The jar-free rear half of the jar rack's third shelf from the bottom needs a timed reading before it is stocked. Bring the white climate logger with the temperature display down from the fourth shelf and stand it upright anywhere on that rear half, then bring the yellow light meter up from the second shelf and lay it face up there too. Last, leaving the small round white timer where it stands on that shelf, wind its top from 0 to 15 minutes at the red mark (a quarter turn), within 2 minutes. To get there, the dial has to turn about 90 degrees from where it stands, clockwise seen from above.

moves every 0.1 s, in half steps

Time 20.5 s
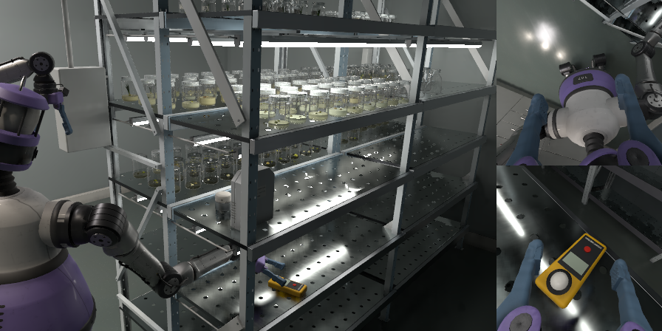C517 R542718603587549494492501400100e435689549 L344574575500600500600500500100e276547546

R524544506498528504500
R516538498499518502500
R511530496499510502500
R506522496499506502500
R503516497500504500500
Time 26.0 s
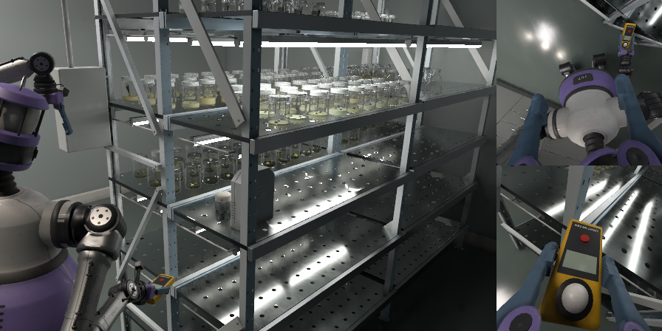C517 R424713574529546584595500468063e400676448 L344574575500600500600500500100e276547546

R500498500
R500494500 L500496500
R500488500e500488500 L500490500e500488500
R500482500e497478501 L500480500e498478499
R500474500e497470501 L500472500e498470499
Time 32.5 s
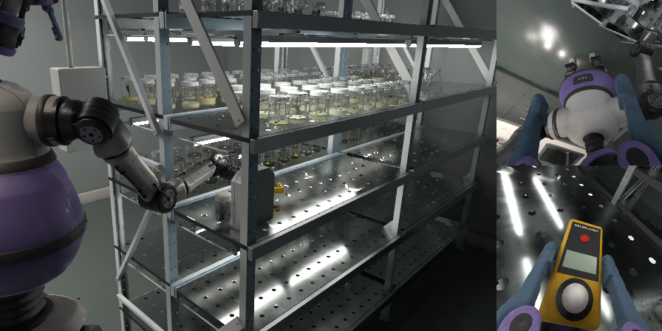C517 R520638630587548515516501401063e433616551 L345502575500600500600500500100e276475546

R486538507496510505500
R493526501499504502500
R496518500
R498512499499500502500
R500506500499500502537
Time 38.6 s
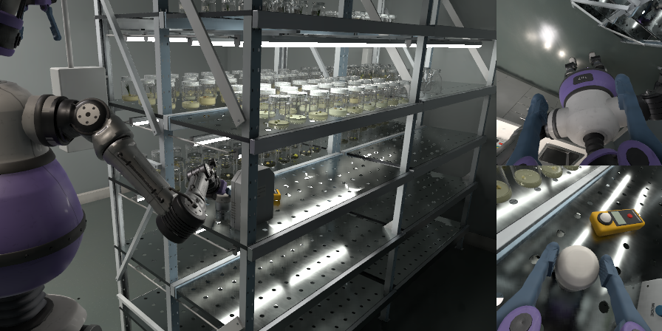C517 R482635606532557576592500461059e462604484 L344502574500600500600500500100e276475546

R504532500495530502500
R505532498495536502500
R505530498497538503500
R505530498496538505500e439554539
R505532498496536505500e442548543
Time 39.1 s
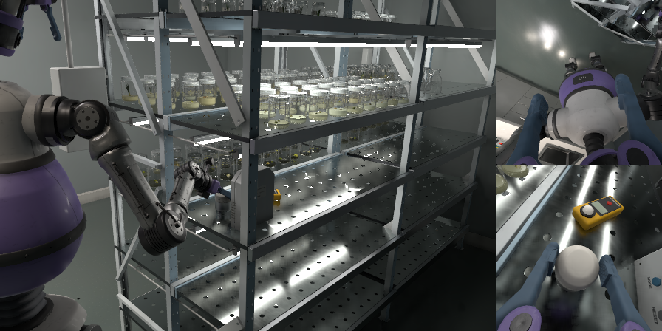C517 R483635605555557561574500433059e448618492 L344502574500600500600500500100e276475546

R504530495496536505500
R504532495496538505500
R504532495498538506500
R504532495498538506500
R504532495498538506500
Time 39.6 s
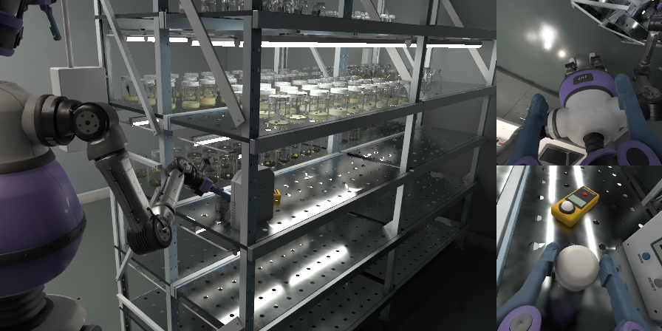C517 R484635604573556539547500412059e437626505 L344502574500600500600500500100e276475546

R503528497498534506500
R502518496498520506500
R501508498498508506500
R501506498
hold
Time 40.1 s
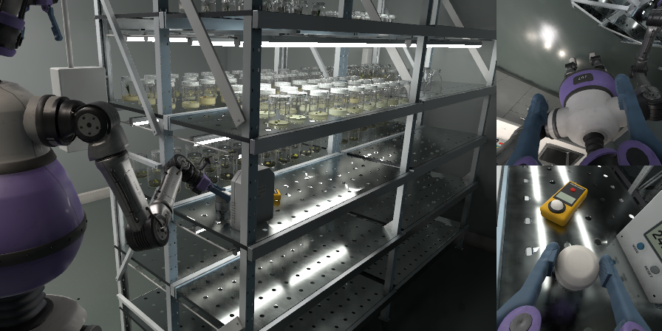C517 R484635604576558530536500407059e433628512 L344502575500600500600500500100e276476546

hold
R500500500500500500500
hold
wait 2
R500500500500500500519
hold
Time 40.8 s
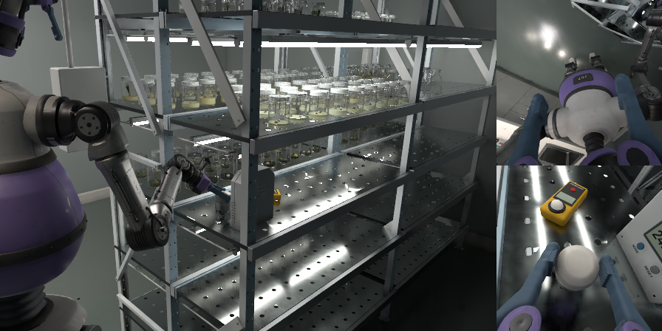C517 R484635604576558530536500407060e433628512 L344502575500600500600500500100e276475546

hold
hold
hold
hold
R500500500499492502500
R499500502499472502500
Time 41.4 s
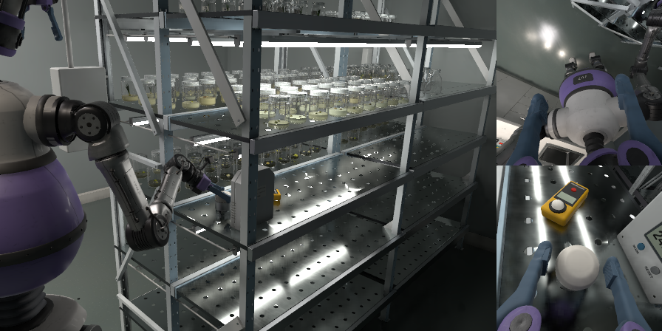C517 R484635604575558531538500408078e434628511 L344502575500600500600500500100e276475546

R501500503499454502500
R498500504500448500500
R496500505500446500500e555462428
R496502505500446500500
R496500505500446500500
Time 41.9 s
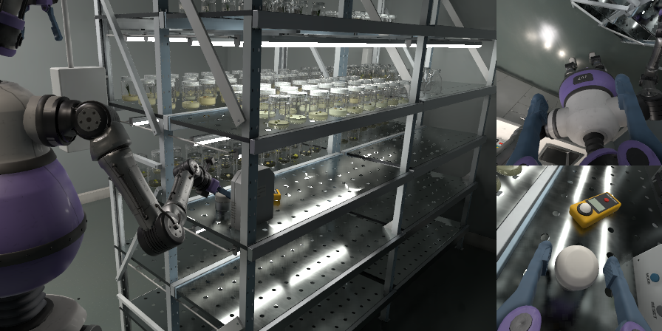C517 R483635605553559562576499436078e448618493 L344502575500600500600500500100e276476546

R495500502500446500500
R495500502501456503462e562434462
R497500501501476503500
hold
R500500500
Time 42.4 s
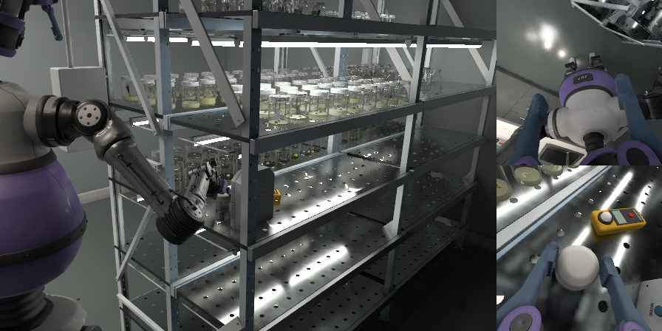C517 R482635606530559575593500463060e461605484 L344502575500600500600500500100e276476546

hold
hold
R500504500
R500510500
R500518500
R500526500
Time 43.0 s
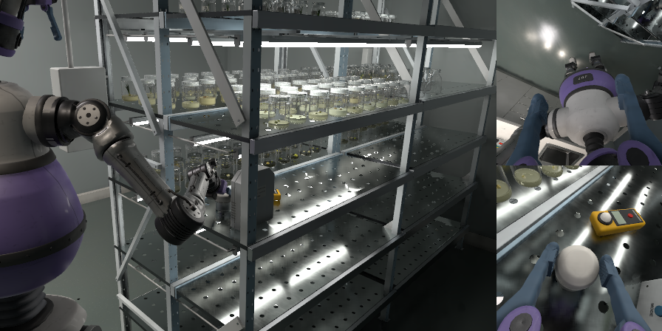C517 R482635606531557576593500462060e461605484 L344502574500600500600500500100e276476546

R500530500497506501500
R503532499495520502500
R503532499495532502500e438562528
R503532497495538502500
R503532497497538503500
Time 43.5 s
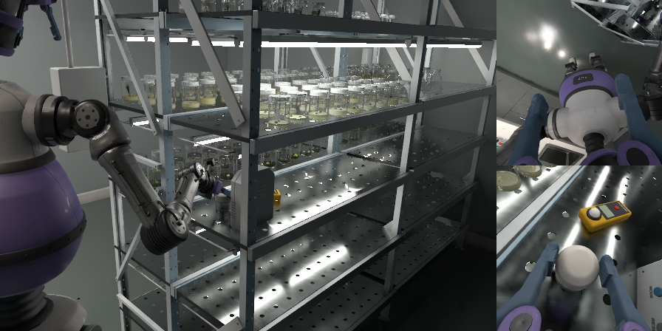C517 R483635605548556567581500442060e451616489 L344502574500600500600500500100e276475546

R503532497496536505500
R503532497496536505500
R503532497496538505500
R503532497495538507500
R503532497495536507500e452528551
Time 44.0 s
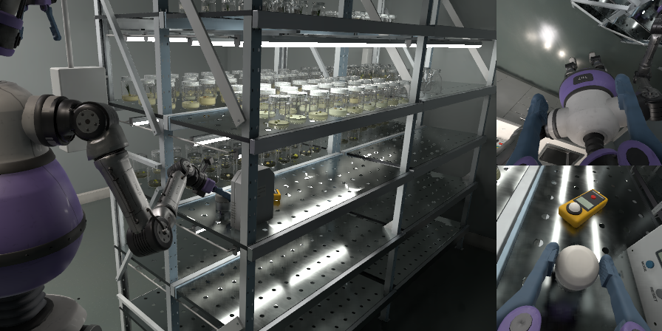C517 R484635605568556548558500418060e438625501 L344502574500600500600500500100e276475546

R504532495498536506500
R504532495498538506500
R502528496497532507500
R502516496497518507500
R501508498
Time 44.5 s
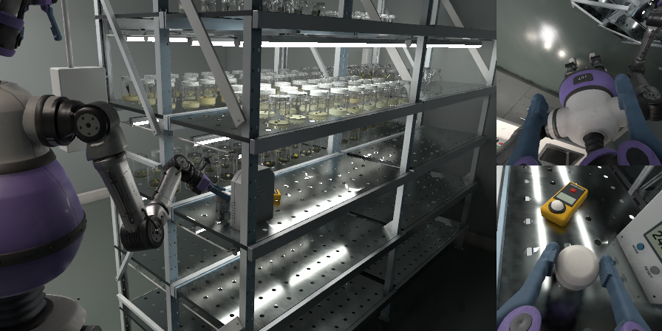C517 R484635604576558530536500407060e430629512 L344502575500600500600500500100e276476546

R501506498
hold
hold
R500500500500500500500
hold
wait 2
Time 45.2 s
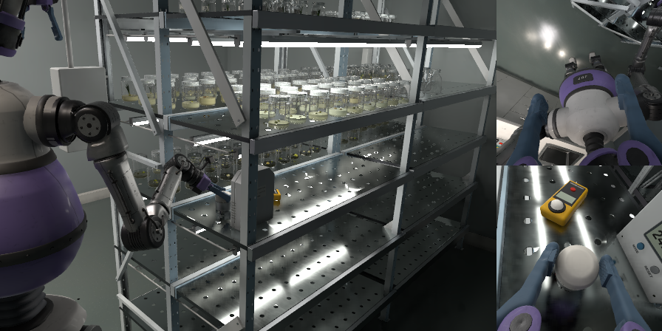C517 R484635604576558530536500407060e430629513 L344502575500600500600500500100e276476546

R500500500500500500530
hold
hold
hold
R496500498
